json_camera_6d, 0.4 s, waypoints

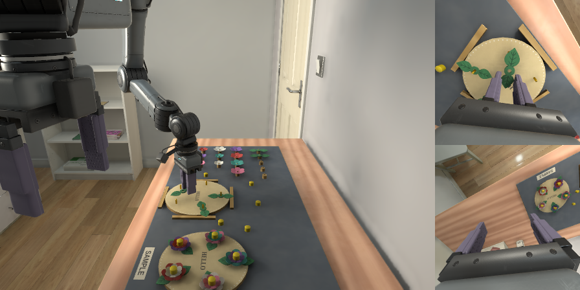R -173 39 335, 1 93 37, 30 -35 89, 94. L -92 136 938, 1 93 37, -53 -31 79, 27. Base. Camera 530, -1 -93 -37
{"right": {"position": [-0.173, 0.039, 0.335], "rotation": [-0.955, -0.097, 0.279, 0.296, -0.355, 0.887], "gripper": 0.094}, "left": {"position": [-0.092, 0.136, 0.938], "rotation": [-0.850, 0.206, -0.485, -0.527, -0.309, 0.792], "gripper": 0.027}, "base": [0.000, 0.000, 0.000]}

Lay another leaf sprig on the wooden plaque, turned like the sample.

{"right": {"position": [-0.173, 0.039, 0.335], "rotation": [-0.955, -0.097, 0.279, 0.295, -0.355, 0.887], "gripper": 0.094}, "left": {"position": [-0.113, 0.148, 0.922], "rotation": [-0.829, 0.218, -0.515, -0.559, -0.301, 0.773], "gripper": 0.026}, "base": [0.000, 0.000, 0.000]}
